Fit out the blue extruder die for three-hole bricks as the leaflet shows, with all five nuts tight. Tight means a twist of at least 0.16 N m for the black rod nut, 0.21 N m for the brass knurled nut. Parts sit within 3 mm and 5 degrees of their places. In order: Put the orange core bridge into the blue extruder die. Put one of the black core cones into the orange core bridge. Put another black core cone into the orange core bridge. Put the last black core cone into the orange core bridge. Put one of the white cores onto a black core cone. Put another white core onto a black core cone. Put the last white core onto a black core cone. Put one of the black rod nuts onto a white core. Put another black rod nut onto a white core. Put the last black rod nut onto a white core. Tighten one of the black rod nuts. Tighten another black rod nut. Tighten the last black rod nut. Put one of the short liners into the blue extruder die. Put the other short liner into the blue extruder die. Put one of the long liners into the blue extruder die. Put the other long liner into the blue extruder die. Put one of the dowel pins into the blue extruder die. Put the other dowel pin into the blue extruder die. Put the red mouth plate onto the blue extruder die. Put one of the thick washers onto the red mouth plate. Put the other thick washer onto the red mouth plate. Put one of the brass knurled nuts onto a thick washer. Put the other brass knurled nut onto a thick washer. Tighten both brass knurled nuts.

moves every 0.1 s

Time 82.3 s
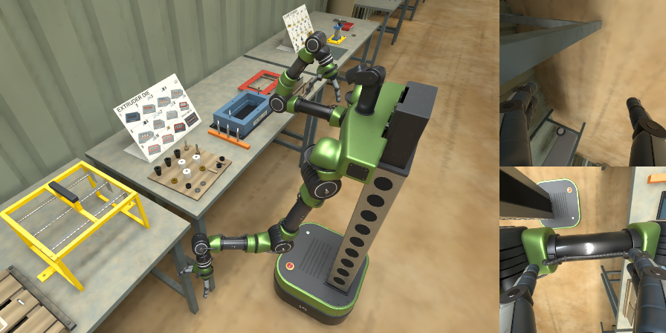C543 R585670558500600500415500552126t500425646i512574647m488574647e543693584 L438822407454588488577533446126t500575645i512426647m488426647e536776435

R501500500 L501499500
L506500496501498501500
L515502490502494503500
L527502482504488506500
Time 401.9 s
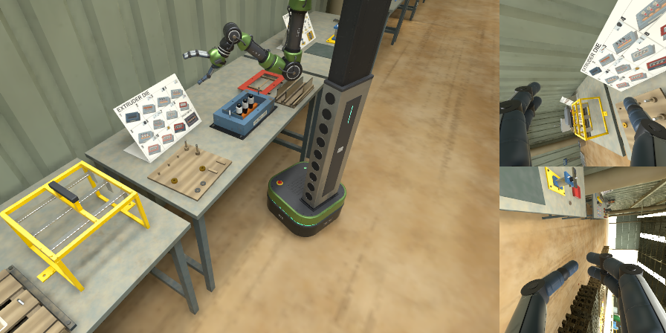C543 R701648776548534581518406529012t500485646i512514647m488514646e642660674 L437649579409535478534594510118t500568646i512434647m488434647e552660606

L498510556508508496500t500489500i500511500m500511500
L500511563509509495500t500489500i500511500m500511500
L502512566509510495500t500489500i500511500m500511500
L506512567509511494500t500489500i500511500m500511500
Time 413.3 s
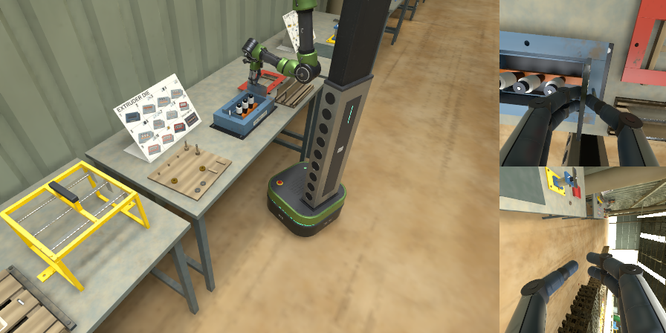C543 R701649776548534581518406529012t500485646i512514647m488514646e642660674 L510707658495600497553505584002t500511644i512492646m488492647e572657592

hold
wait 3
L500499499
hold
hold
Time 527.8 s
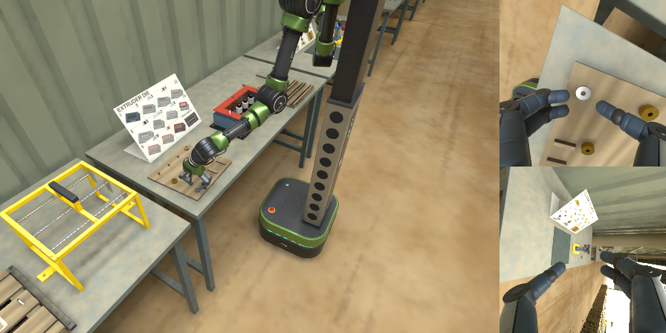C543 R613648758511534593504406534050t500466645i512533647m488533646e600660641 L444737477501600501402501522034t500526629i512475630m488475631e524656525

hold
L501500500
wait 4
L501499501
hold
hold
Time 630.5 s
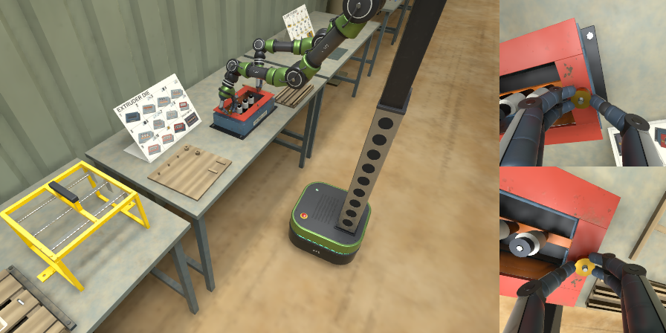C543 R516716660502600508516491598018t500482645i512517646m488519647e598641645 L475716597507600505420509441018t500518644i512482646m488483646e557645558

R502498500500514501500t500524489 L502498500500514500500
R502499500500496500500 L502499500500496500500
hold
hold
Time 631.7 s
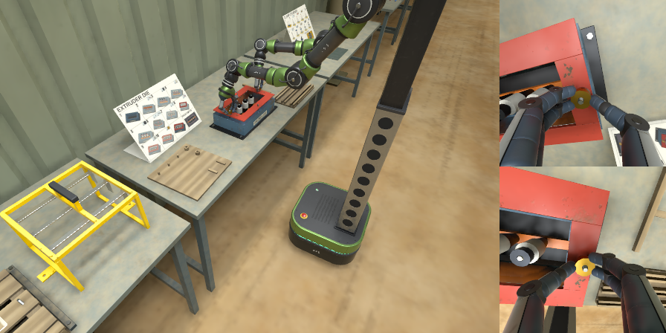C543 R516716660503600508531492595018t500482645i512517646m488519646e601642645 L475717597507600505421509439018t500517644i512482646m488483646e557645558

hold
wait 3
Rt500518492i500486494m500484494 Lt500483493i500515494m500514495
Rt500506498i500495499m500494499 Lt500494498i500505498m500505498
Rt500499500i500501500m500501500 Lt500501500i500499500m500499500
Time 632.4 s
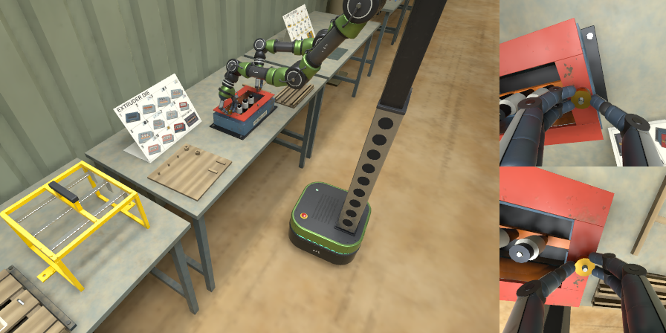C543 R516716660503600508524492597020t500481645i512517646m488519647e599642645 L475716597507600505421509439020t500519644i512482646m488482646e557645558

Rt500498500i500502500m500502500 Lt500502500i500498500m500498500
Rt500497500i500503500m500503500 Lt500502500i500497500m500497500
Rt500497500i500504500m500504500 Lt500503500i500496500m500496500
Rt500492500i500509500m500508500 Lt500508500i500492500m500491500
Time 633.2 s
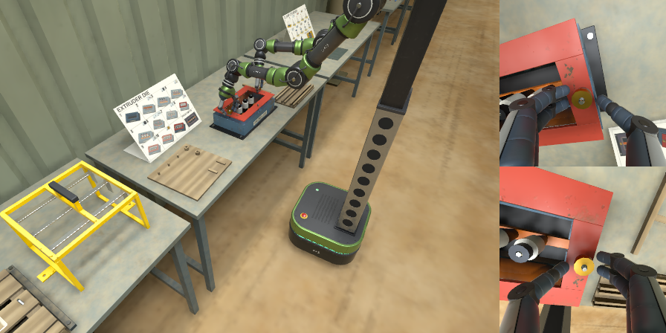C543 R516716661503600508524492597040t500471645i512528647m488528647e600642645 L475716597507600505421509440039t500529645i512473646m488473646e557645558

R501490499 L501490499
R502482499 L501482499
R502471500 L501470500
R502462500 L502462500
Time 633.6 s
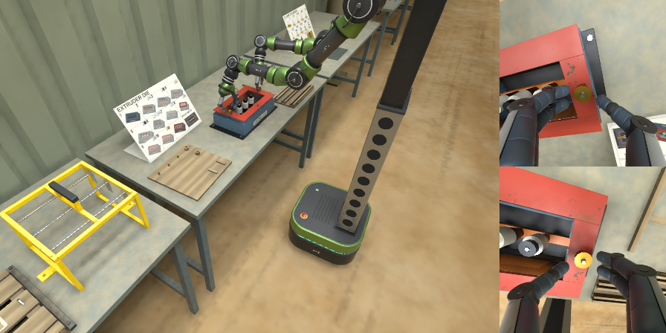C543 R516710660502600508524492597040t500471645i512528647m488528647e601643645 L475710597507600505421509440039t500529645i512473646m488472646e557646558

R501459500 L501459500
R501461500 L501461500
R501468500 L501468499
R501475500 L501475500
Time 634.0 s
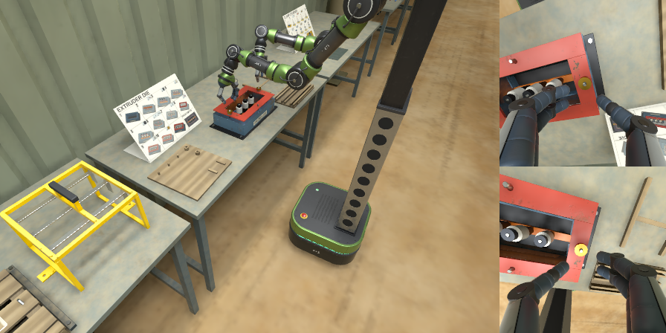C543 R516698661502600508524492597040t500471645i512528647m488528647e601643645 L475698597507600505421509440039t500529645i512473646m488472646e558646557

R501484499 L501484499
hold
hold
hold
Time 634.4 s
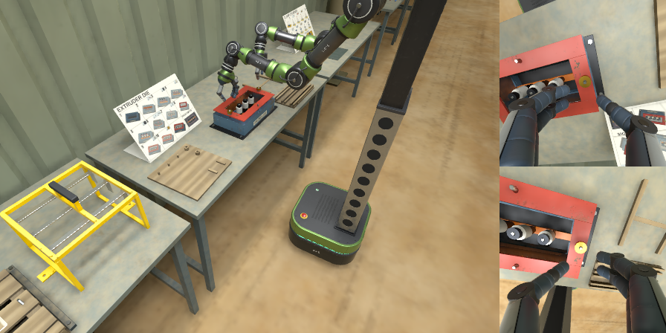C543 R516695660503600508524491597040t500471645i512528647m488528647e601643645 L475695597507600505421509440039t500529645i512473646m488472646e557646558

L501499500
hold
hold
hold
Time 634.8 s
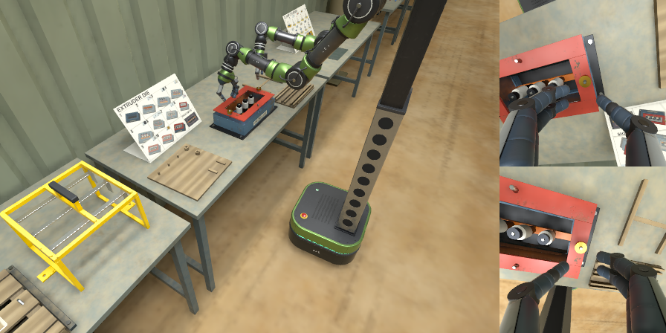C543 R516695660503600508524492597040t500471645i512528647m488528647e601643645 L475695597507600505421509440039t500529645i512473646m488472646e557646558

hold
hold
hold
hold
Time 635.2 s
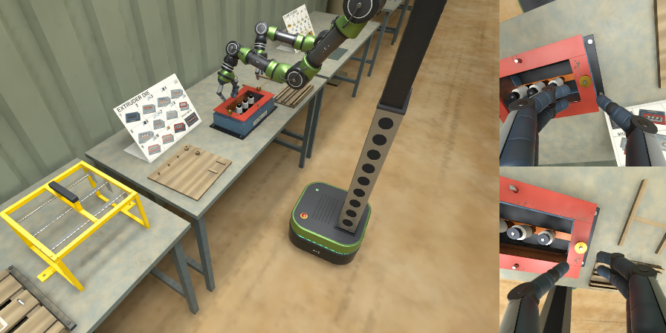C543 R516695660503600508524492597040t500471645i512528647m488528647e601643645 L475695597507600505421509440039t500529645i512473646m488472646e557646558

done
